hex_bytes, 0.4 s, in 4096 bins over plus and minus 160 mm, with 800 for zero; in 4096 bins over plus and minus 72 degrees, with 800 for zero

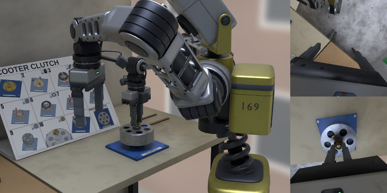R -37 506 1430, -1 100 0, 65 0 76, 21. L -142 322 963, 0 100 0, -27 0 -96, 110. Base. Camera 618, 0 28 96, 100 1 0

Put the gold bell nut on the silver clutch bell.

8058038047F37FBD1BFF6800800800800800800000800800800
